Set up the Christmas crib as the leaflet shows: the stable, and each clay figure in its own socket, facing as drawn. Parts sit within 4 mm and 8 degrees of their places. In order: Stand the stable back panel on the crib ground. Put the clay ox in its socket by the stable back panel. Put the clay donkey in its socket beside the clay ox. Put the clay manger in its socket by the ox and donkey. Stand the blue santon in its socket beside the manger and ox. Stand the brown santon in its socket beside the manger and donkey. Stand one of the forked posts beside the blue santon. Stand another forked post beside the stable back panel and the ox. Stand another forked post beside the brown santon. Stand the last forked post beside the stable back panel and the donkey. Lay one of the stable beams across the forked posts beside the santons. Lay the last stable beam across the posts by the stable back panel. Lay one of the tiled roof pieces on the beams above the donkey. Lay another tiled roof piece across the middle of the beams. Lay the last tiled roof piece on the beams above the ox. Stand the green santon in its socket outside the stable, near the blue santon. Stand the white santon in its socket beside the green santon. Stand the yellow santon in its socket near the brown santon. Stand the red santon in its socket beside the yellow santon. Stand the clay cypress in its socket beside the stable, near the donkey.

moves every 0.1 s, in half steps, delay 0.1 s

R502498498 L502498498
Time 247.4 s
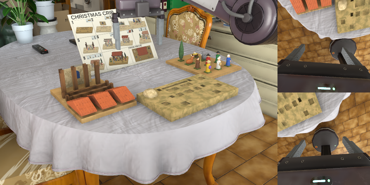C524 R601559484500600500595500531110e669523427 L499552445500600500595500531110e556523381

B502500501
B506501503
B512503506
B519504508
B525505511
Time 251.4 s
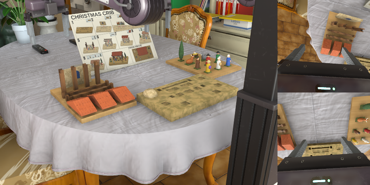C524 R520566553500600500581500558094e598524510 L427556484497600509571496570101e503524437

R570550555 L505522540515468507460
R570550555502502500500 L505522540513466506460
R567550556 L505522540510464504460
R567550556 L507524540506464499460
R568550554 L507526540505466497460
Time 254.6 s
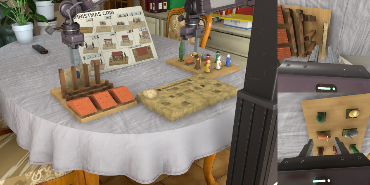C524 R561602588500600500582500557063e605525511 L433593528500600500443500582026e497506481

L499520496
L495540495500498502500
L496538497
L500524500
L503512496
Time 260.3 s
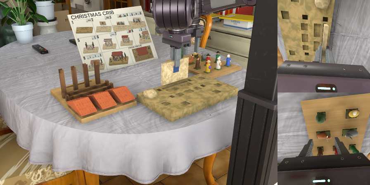C524 R562602588500600500582501557063e604524511 L534592514500600499442500582009e521525430

hold
L501500496
L501506496
L501512496
L500514498
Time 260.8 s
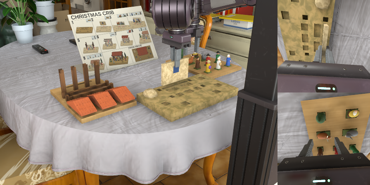C524 R562602588500600500582501557063e604524511 L534592514500600499442500582009e521525429

L500514498
L501514496
L500512498
L500512498
L500512498
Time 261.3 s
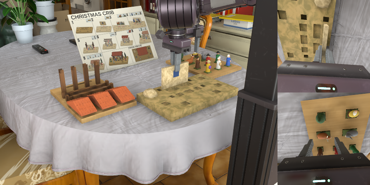C524 R562602588500600500582501557063e604524511 L534596514500600499442500582009e524525429

hold
hold
R500502498 L500500498500502500513
R498520498
R496540497502498498500 L501500496500500500500
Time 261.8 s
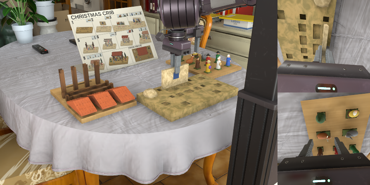C524 R562602588500600500582501557063e604524512 L534598514500600499443500582009e525525429

R498546498
R500542498
R500532498
R501522496
hold
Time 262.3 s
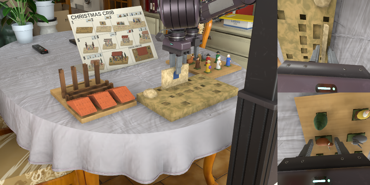C524 R561614588501600500582499558063e603524515 L534598514500600499443500582022e525525429

R498500498
R500498498500500500460
R500498498500500500460
R500498498500500500460
hold
R500498498500500500460
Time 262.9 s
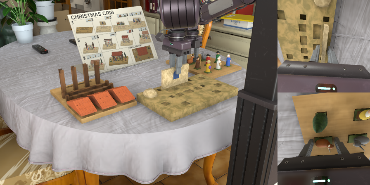C524 R561615588500600500582500558060e602523516 L534598514500600499443500582022e525525429

R500498498500500500460
R501498496500500500490 L498494498
R499498496500500500490 L496468499
R498498498500500500490 L486446498500500500506
L450454493
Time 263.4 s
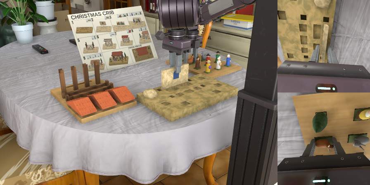C524 R561615588500600500582500558049e602523516 L534595514500600499443500582022e523525429

R500498498 L416472491
L398486492
R498494498 L394494492
R495472495 L396498490
R484452489 L396496492
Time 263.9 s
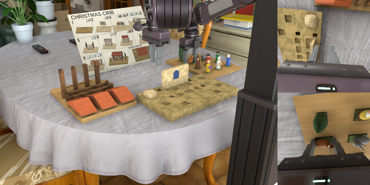C524 R561615588500600500582500558049e602523516 L512588512500600499443501582028e520525426

R458460472 L396496492
R442478447 L394496492
R459490420 L394496492
R491496399 L396496492
R515498389 L398494490
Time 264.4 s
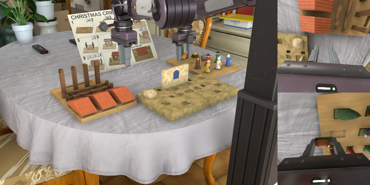C524 R551607577501600500582499558049e604525508 L482588511500600499443501582028e521525431

R526498389 L398494490
R527498391 L398494492
R527498393 L395496494
R527500393 L394496494
R525500393 L396494492
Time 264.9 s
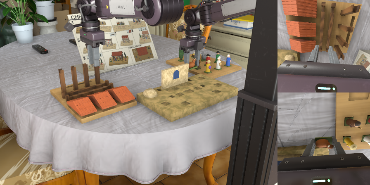C524 R557606547500600500582500558049e620523488 L453587508500600499443501582028e513525443

R525498393 L398494492
R521498392 L404496493
R498500394 L428502495502500500500
R468500403 L456508496
R436498426 L480508497
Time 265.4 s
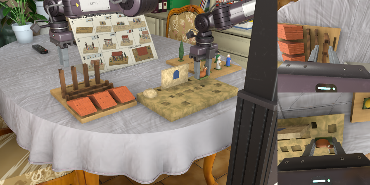C524 R561606517500600500582500558049e636518481 L427586507501600500443501582028e498520454

R411498452 L494502499
R398498470 L500498500
R398498478
R422504484
R451510487
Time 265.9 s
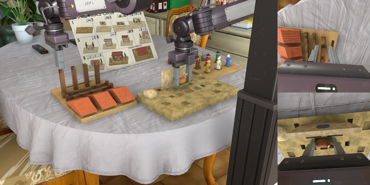C524 R537606504501600500582499558049e619524489 L424588507500600500443500582028e497519455

R479506494
hold
hold
hold
hold
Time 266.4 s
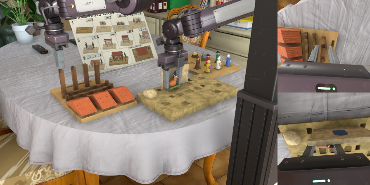C524 R530607502500600500582500558049e613524489 L424588507500600500443500582028e497519455

hold
R502500500
R504500501 L504496501
hold
hold
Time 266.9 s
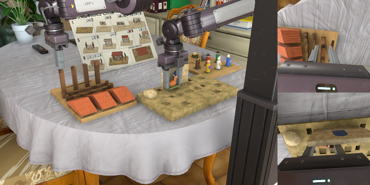C524 R530608502500600500582500558049e613524489 L424588507500600500443500582028e497519455

hold
R504502501500502502500
R504506501499502504500
R502508500499500504500
R502508498
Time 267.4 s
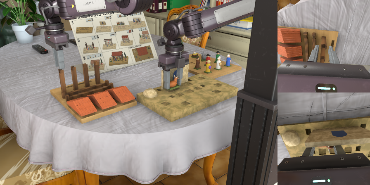C524 R531609503499600500582501557049e613524488 L424588507500600500443500582028e497519455

R502510498500500502500
R502510500
R502506498
hold
hold
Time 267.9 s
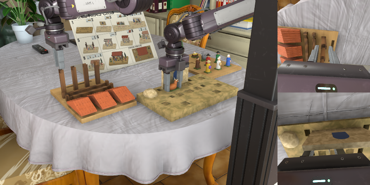C524 R531611503498600499582502557049e613524487 L424588507500600500443500582028e497519455

hold
R502500500500500500510
R502500500500500500507
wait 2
R504482503
R502452500
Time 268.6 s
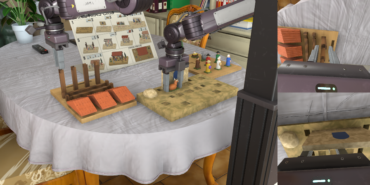C524 R531611503498600499582502557056e613524487 L424588507500600500443500582028e497519455

R517436507
R543438522
R569458536498500500507
R587482548
R596498553
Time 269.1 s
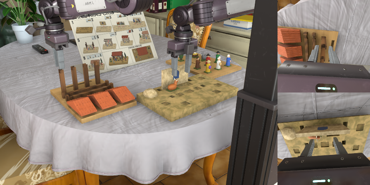C524 R541597509498600499582503557056e624523490 L424588507500600500443500582028e497519455

R596502555502500498500
R591502561
R584500567
R574500578
R561502590
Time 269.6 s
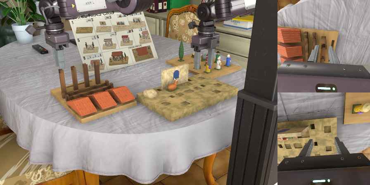C524 R565597526498600499582502558063e636517478 L424588507500600500443500582028e497519455

R546502597
R531502603
R522500605
R518500607502500498500
R518500607
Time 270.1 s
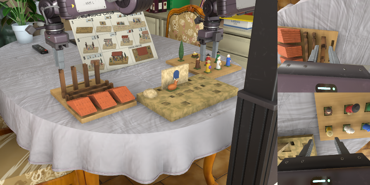C524 R575598554499600499582502558063e622520478 L424588507500600500443500582028e497519455

R518498607
R516498606
R518500607
R518500607
R518498605500502498500
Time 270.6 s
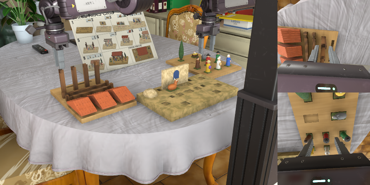C524 R579599585499600500582501558063e610525498 L424588507500600500443500582028e497519455

R515502588
R512510561
R507510532
R504502511
R500498500
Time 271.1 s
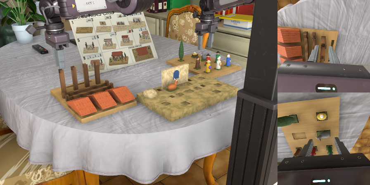C524 R582601603500600499582501557063e606523518 L424587507500600500443500582028e497519455

hold
hold
hold
hold
R501500496
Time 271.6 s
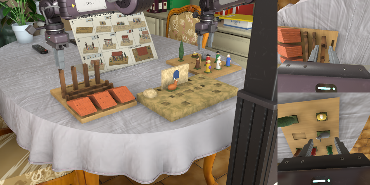C524 R582600603500600500582500557063e606523518 L424588507500600500443500582028e497519455

hold
hold
hold
R500522500502498500500
R500544500
R500552498
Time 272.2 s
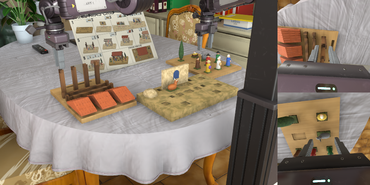C524 R582603602500600500582500557063e606523518 L424587507500600500443500582028e497519455

R502550498
R502536498
R502522498
R500510498
hold
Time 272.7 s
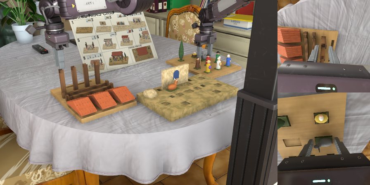C524 R582615602500600500582500558063e605522523 L424587507500600500443500582028e497519455

hold
R500498498500500500460
R500498498500500500460
R502498498500500500460
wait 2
R500498498500500500460
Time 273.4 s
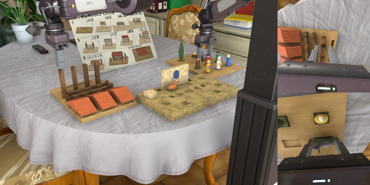C524 R582615603500600500582500558056e605522523 L424588507500600500443500582028e497519455

R500498498500500500490
R500498498500500500490
R500494498500500500490
R500472498
R501448496
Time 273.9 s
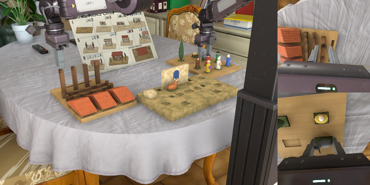C524 R582614602500600500582500558049e605522523 L424588507500600500443500582028e497519455

R499434492
R497434481
R493444458
R487460435
R483478412
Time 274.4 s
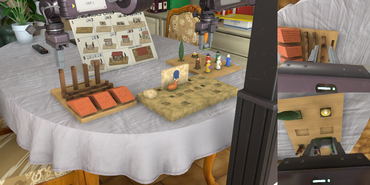C524 R580598596500600501582500558049e607524513 L424588507500600500443500582028e497519455

R479492397
R476500392
R476502394
R474502396
R474502396
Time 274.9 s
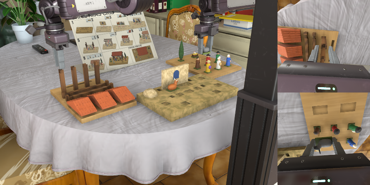C524 R574596568500600501582499558049e615524491 L424588507500600500443500582028e497519455

R472502396
R471500397
R471500397
R469500399
R465500400
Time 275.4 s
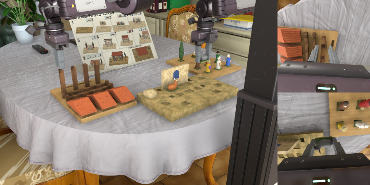C524 R565597539500600501582499558049e629520481 L424588507500600500443500582028e497519455

R462500402
R451500408
R439504420
R438520447
R444536472
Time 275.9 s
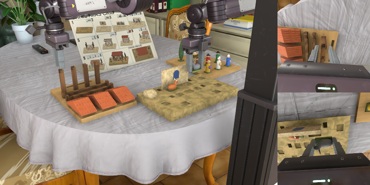C524 R552598515500600501582499558049e635520489 L424587507500600500443500582028e497519455

R466544488
R487544494
R501528496 L504498499
hold
hold
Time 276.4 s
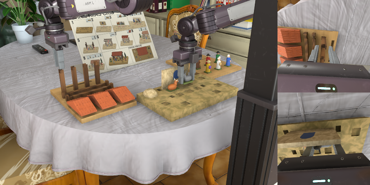C524 R545608513500600500582500558049e626523488 L424588507500600500443500582028e497519455

hold
hold
hold
R502498502
R504498503
hold
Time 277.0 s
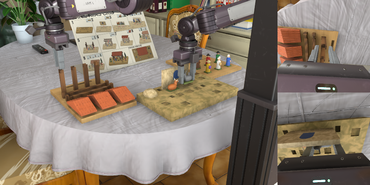C524 R545608513500600500582500558049e626523488 L424588507500600500443500582028e497519455

hold
hold
R502502500
R502504500502500498500
R502502500503500496500
R502504500503500496500
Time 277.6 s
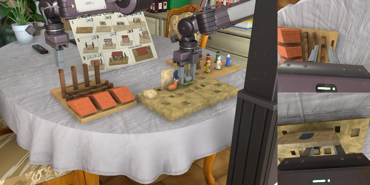C524 R545608513501600501582498558049e626523489 L424588507500600500443500582028e497519455

R502506500
R502508498502500498500
R502510498
R502510498
hold
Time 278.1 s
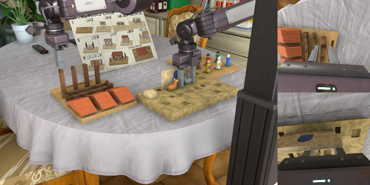C524 R545611513503600503582496558049e624523491 L424588507500600500443500582028e497519455

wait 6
R504500499500500500510
R504500499500500500507
hold
hold
hold
hold
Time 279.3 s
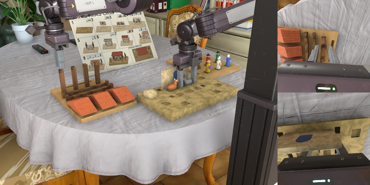C524 R546611513503600503582496558056e624523490 L424588507500600500443500582028e497519455

R500484500
R500454500
R502424502
R503406505
R508412524502500502490
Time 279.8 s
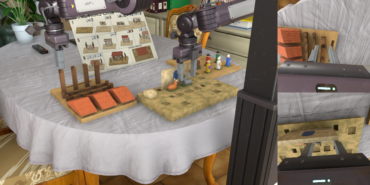C524 R545602513503600503582496558056e628523494 L424588507500600500443500582028e497519455

R517436556
R524466583504502503500
R528494596505500505500
R527510600507500505500
R529516601507500505500
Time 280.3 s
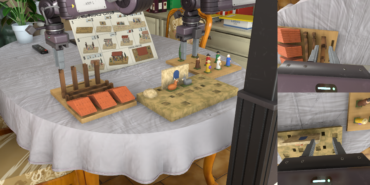C524 R550588530500600505582497558046e632522496 L424588507500600500443500582028e497519455

R529516601507500505500
R529516601507500505500
R529514603507500505500
R529514601505500505500
R529514601507500505500
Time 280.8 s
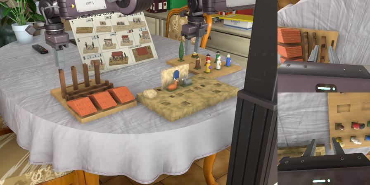C524 R557592558495599511582498558046e622523489 L424588507500600500443500582028e497519455

R527514600507500505500
R527514600507500505500
R529514603507500505500
R529514601505500505500
R529512601505500505500
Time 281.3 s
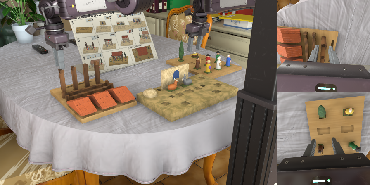C524 R565597587490598516582499558046e609525498 L424588507500600500443500582028e497519455

R529512601507500505500
R527512598507500505500
R523520579505500505500
R516530547504500503500
R509528520
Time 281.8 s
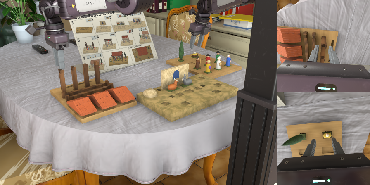C524 R571602613485597520582500558046e603523518 L424588507500600500443500582028e497519455

hold
hold
hold
hold
R500500498
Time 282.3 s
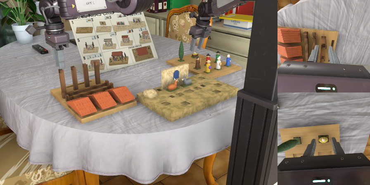C524 R572606616485597521582500558046e603522522 L424588507500600500443500582028e497519455

R500504498
R500518498
R500532498
R500532498
R500522498502502502500
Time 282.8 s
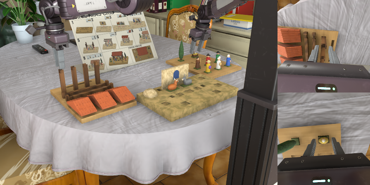C524 R572610616485597521582500558046e602521524 L424588507500600500443500582028e497519455

R502510498
R500502498500500500500
hold
R502498498500500500460
R502498498500500500460
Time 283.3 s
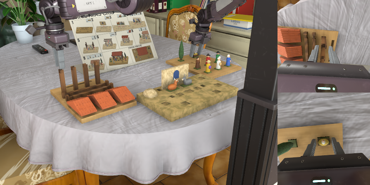C524 R572613616485597521582500557046e602521525 L424588507500600500443500582028e497519455

R500498498500500500460
hold
hold
R503498496500500500464
hold
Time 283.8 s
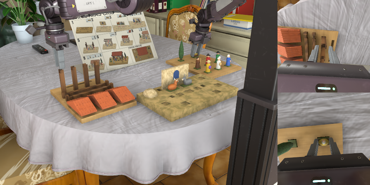C524 R572613616485597521582500557030e602521525 L424588507500600500443500582028e497519455

R500498498
R500492498
R500472498
R500448498
R501436494
